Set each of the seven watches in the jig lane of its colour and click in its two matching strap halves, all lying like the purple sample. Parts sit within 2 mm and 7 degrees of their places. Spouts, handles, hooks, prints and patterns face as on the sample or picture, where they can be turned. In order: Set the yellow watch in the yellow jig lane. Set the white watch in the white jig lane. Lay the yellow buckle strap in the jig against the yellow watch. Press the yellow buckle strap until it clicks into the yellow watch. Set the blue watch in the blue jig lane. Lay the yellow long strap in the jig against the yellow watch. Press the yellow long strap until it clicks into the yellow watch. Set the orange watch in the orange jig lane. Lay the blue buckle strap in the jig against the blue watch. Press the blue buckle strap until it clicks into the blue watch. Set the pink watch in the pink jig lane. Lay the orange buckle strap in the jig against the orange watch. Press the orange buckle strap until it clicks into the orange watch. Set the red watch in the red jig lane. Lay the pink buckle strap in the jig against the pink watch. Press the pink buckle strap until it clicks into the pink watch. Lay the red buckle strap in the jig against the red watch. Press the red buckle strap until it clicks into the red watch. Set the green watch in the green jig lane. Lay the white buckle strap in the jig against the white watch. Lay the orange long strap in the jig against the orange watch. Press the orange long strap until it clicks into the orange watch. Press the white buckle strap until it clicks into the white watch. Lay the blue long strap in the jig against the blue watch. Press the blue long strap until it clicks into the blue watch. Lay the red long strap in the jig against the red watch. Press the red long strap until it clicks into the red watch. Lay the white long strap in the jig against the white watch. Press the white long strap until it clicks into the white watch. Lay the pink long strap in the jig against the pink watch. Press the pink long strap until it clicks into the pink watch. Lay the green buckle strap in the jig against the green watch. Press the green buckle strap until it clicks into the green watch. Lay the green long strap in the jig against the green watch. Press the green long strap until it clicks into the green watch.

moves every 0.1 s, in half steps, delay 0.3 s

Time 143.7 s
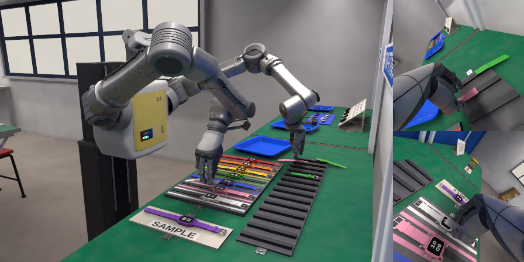C514 R508597478494600504451500413016t516534634i526566635m507566635r489546560e484498443 L606602553499600501452501412029t515472634i526427636m506427635r489457571e565506598

Rt501511497
R496502501t501511497
Rt501511497
Rt501511497m499495498
Rt501511497
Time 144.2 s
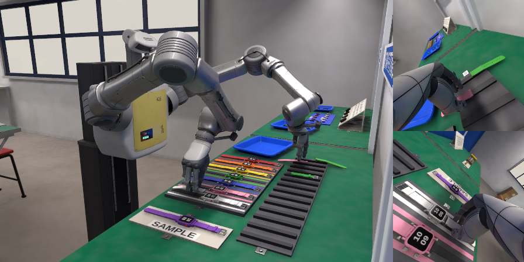C514 R500605480492600505451500413016t516534634i526566635m507566635r489546560e487503443 L608604552500600500452500412029t515472634i526427636m506427635r489457571e565508597

Rt501511497
Rt501511497 L498498501
Rt501511497
R500500500t501511497
Rt501511497
Rt501511497
R498498499t501511497
